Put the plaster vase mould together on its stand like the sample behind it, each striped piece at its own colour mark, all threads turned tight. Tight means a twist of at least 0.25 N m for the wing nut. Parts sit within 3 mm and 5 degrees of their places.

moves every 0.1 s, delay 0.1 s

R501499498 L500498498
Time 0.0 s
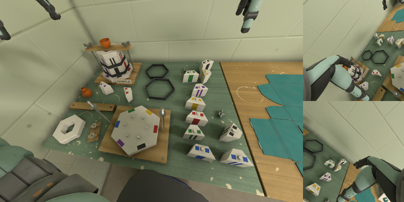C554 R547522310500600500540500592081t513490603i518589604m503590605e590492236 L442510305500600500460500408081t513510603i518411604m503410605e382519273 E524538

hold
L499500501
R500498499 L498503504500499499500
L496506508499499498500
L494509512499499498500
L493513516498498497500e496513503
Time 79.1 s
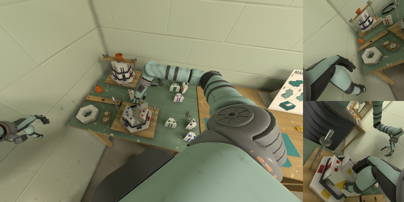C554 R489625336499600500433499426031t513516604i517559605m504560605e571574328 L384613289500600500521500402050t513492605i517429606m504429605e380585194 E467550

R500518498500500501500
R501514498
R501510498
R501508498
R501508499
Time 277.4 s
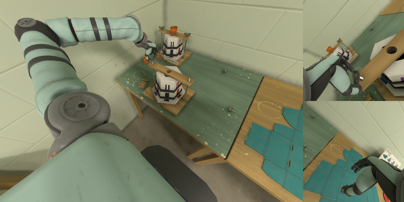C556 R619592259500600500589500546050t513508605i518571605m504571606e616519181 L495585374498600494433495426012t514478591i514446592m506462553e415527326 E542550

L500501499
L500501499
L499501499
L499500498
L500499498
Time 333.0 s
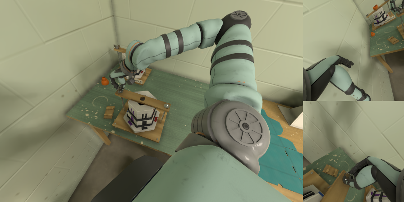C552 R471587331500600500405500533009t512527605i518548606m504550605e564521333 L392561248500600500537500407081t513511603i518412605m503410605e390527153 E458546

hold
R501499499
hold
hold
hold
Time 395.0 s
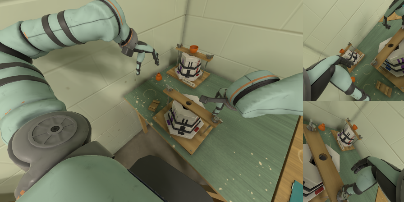C553 R556584297500600500548500587045t513511604i517568605m504568605e598505237 L494561335500600500420500440081t513511603i518412605m503410605e403526311 E533546

hold
hold
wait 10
R504490496
R510483492500498500500
R523486482500496500500
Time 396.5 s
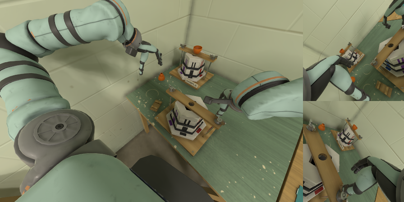C553 R558582296500600500550500587045t513511604i517568605m504568605e599504234 L496561335500600500419500441081t513511603i518412605m503410605e404526313 E534546

R536494471500495500500
R543501466500493500500
R546506465500492500500
R546508465500493499500
R544509465500493499500
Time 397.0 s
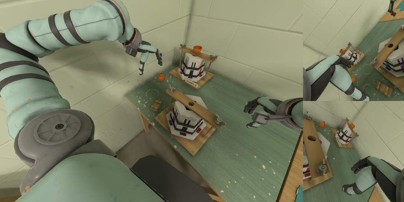C553 R577580282500600500539500592045t513511604i517568605m504568605e615510207 L496561335500600500419500441081t513511603i518412605m503410605e404526313 E534546

R542510466500493500500
R540512468499493500500
R534514473499495499500
R526516480500496499500
R515516489500497500500
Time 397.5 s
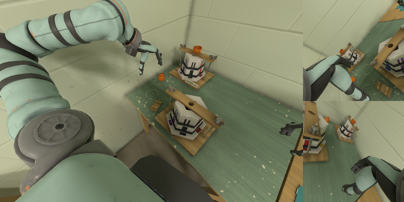C553 R599588264500600501528499596045t513511604i517568605m504568605e619521175 L496561335500600500419500441081t513511603i518412605m503410605e404527313 E534546

R505514496
R500508499
R499501499
hold
hold
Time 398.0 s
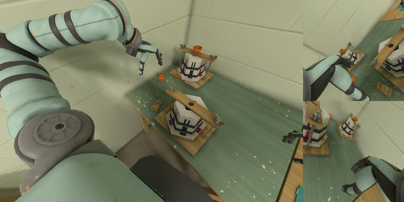C553 R604594261500600500525500597045t513511604i517568605m504568605e618523172 L496561335500600500419500441081t513511603i518412605m503410605e404527313 E534546

hold
hold
R500499500
R500499501
hold
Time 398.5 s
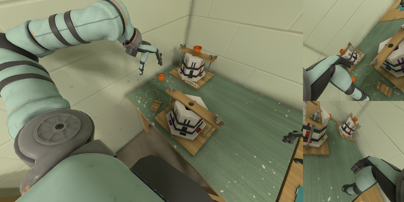C553 R604594261500600500525500597045t513511604i517568605m504568605e618523172 L496561335500600500419500441081t513511603i518412605m503410605e404527313 E534546

hold
hold
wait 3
B499500497
B496501486
B492502468
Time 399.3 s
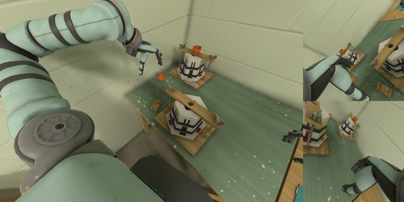C553 R604594261500600500525500597045t513511604i517568605m504568605e619523173 L496561335500600500419500441081t513511603i518412605m503410605e403526313 E534546

B489502452
B486503443
B485504441
B486503444
B489502455
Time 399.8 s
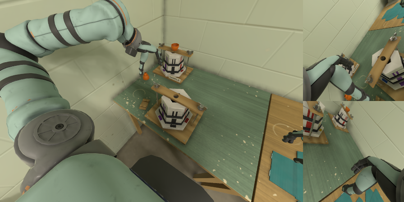C553 R604594262500600501525499597045t513511604i517568605m504568605e620523176 L496561335500600501419500441081t513511603i518412605m503410605e402526312 E534546

B493502471
B498501488
hold
hold
hold
